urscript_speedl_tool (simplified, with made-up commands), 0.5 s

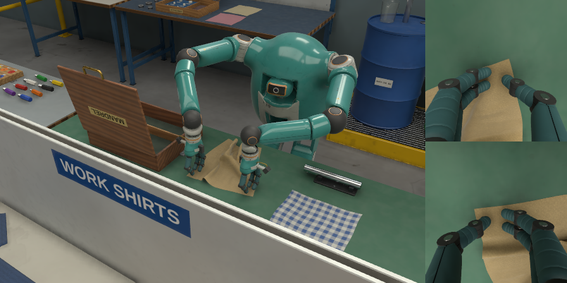R -86 978 1260, 0 100 1, 55 -1 83, 16, tips 0 -17 146, 12 16 147, -12 16 146. L 122 978 1148, 1 100 1, -64 1 -77, 16, tips 0 17 145, 12 -15 147, -12 -16 147. Base. Camera 983, -1 56 83, 100 2 0

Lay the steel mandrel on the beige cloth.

right: speedl(in_tool([0.000, 0.000, 0.000, 0.00, 0.00, 0.00]), a=5)
right: rq_move(217)
right: set_thumb([0.000, -0.001, -0.003])
right: set_index([0.000, 0.000, 0.000])
right: set_middle([0.000, 0.000, 0.000])
left: speedl(in_tool([0.045, 0.031, 0.001, 0.00, 0.00, 0.25]), a=5)
left: rq_move(211)
left: set_thumb([0.000, 0.000, 0.000])
left: set_index([0.000, 0.000, 0.000])
left: set_middle([0.000, 0.000, 0.000])
set_base([0.000, 0.000, 0.000])
